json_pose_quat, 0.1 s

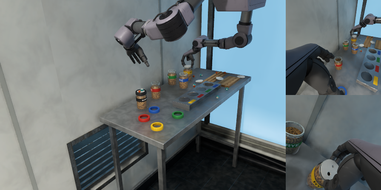R 477 -288 119, 2 -1 -100, 100 0 2, 50, tips 15 13 124, 23 79 125, 5 78 125, -12 43 56, -28 40 50. L 351 331 321, -32 -38 -87, -77 64 0, 96, tips 15 12 123, 26 -105 124, 5 -106 125, -16 -106 122, -40 -102 103. Base. Camera -517 1300 687, 63 -67 -39, -75 -66 -7
{"right": {"position": [0.477, -0.288, 0.119], "rotation": [0.010, 0.708, 0.706, 0.005], "gripper": 0.050, "thumb": [0.015, 0.013, 0.124], "index": [0.023, 0.079, 0.125], "middle": [0.005, 0.078, 0.125], "ring": [-0.012, 0.043, 0.056], "little": [-0.028, 0.040, 0.050]}, "left": {"position": [0.351, 0.331, 0.321], "rotation": [0.235, 0.409, -0.875, 0.108], "gripper": 0.096, "thumb": [0.015, 0.012, 0.123], "index": [0.026, -0.105, 0.124], "middle": [0.005, -0.106, 0.125], "ring": [-0.016, -0.106, 0.122], "little": [-0.040, -0.102, 0.103]}, "base": [0.000, 0.000, 0.000]}

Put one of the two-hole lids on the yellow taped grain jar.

{"right": {"position": [0.476, -0.288, 0.118], "rotation": [0.009, 0.708, 0.706, 0.004], "gripper": 0.052, "thumb": [0.015, 0.012, 0.124], "middle": [0.005, 0.079, 0.125], "little": [-0.027, 0.040, 0.051]}}
